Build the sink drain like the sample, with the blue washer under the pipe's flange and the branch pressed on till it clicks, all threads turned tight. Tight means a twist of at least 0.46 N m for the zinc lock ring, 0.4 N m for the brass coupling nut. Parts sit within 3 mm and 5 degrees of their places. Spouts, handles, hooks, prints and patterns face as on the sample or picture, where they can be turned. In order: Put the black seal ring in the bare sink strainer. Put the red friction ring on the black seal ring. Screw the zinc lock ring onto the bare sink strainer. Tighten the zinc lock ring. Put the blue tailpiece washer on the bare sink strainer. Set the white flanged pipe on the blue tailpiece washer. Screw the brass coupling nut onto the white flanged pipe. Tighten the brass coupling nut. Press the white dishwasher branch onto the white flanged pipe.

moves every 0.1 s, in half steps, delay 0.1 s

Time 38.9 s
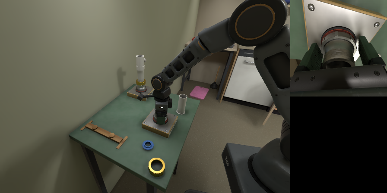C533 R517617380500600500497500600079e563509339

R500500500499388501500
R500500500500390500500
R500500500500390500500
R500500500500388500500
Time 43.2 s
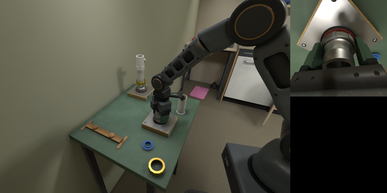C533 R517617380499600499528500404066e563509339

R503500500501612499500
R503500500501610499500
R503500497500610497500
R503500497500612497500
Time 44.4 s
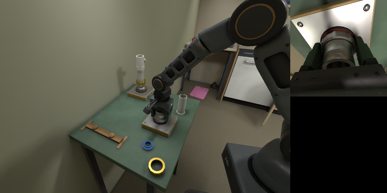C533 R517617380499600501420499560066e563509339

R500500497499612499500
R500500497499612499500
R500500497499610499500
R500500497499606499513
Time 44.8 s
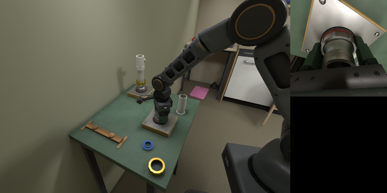C533 R517617380500600501491499600066e563509339

R499500499499588499500
R500500500499560499500
R500500500499512499500
R500500500497464500500
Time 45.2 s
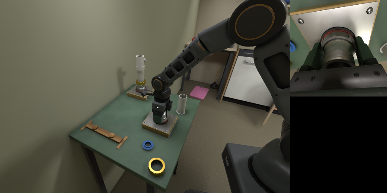C533 R517617380500600501545499589068e563509339

R500500500497424500500
R500500500500400500500
R500500500500392500500
R500500500500390500500
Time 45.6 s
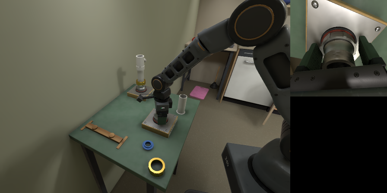C533 R517617380500600500487500599079e563509339

R500500500499388501500
R500500500499388501500
R500500500500388500500
R500500500500388500500
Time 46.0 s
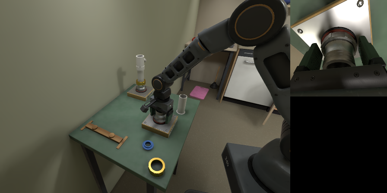C533 R517617380500600500418500557079e563509339

R499500499500388500500
R500500500500388500500
R500500500499388499500
R500498500499390499500
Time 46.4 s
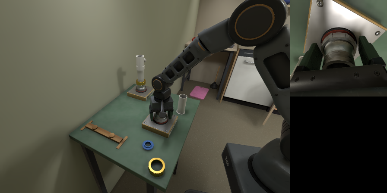C533 R517617380500600500403500477079e563509339

R500500500500388500500
R500500500499388501500
R500500500499388501500
R500500500500388500500
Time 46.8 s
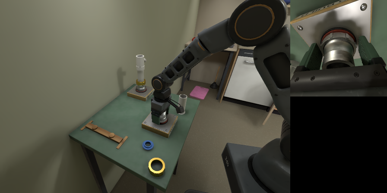C533 R517617380500600500452500412079e563509339

R500500500500390500500
R500500500500388500500
R500500500500388500500
R500500500500388500500
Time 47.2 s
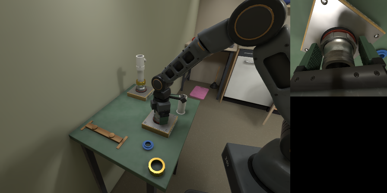C533 R517617380500600500532500405079e563509339

R500500500500388500500
R500500500500388500500
R500500500500388500500
R500500500500388500500
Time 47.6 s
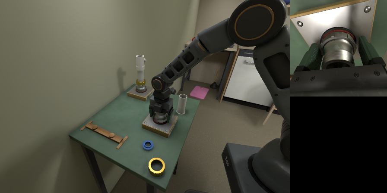C533 R517617380500600500592500460079e563509339

R500500500499388499500
R500500500499392499479
R500500500499412501500
R501500499499436501500
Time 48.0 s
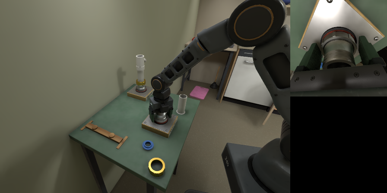C533 R517617380501600500592499539079e563510339

R500500500500466500500
R500500500
hold
hold
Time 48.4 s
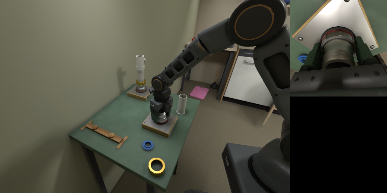C533 R517617380500600500582500558065e563509339

R500500500500500500492
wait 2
R500500500500524500500
R500500500500550500500
R500500500500578500500
R500500500501600499500
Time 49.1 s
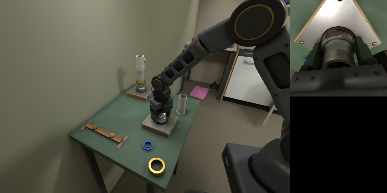C533 R517617380500600500591500542065e563509339

R501500501501610499500
R501500501501610499500
R501500501501612499500
R501500501501612499500
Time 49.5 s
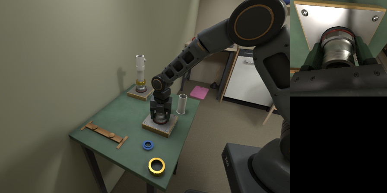C533 R517617380500600500594500467065e563509339

R503500500501612499500
R503500500500612497500
R503500500500612497500
R503500500500612497500
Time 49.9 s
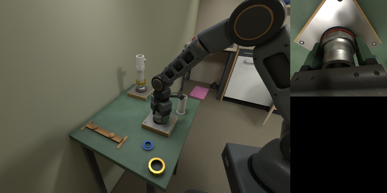C533 R517618380499600500538500408065e563509339

R504500498500612497500
R504500498500610497500
R504500498500612497500
R504500498500612497500
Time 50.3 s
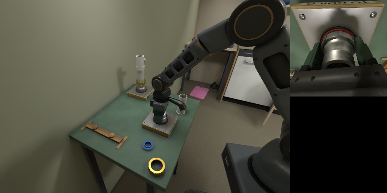C533 R517618380499600500457500410065e563509339

R503500497499612499500
R503500497499610499500
R503500497499610499500
R503500497499612499500
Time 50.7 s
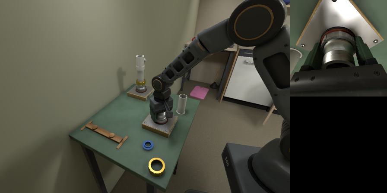C533 R517618381499600501404499471065e563509339

R501500496499614499500
R501500496499612499500
R501500496499612499500
R500500497499612499500
